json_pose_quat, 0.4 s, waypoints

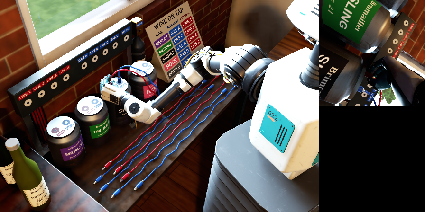R 206 -698 222, -44 -89 -10, 89 -44 7, 3, tips 15 37 124, 25 58 126, 2 52 125, -13 52 121, -28 51 109. Base. Camera 608 303 1187, -38 -58 -72, -85 53 1
{"arm": {"position": [0.206, -0.698, 0.222], "rotation": [0.376, 0.641, 0.370, -0.558], "gripper": 0.003, "thumb": [0.015, 0.037, 0.124], "index": [0.025, 0.058, 0.126], "middle": [0.002, 0.052, 0.125], "ring": [-0.013, 0.052, 0.121], "little": [-0.028, 0.051, 0.109]}, "base": [0.000, 0.000, 0.000]}

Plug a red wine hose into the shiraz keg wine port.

{"arm": {"position": [0.204, -0.696, 0.206], "rotation": [0.396, 0.644, 0.345, -0.556], "gripper": 0.000, "thumb": [0.020, 0.074, 0.104], "index": [0.020, 0.036, 0.116], "middle": [0.004, 0.042, 0.120], "ring": [-0.012, 0.047, 0.119]}}
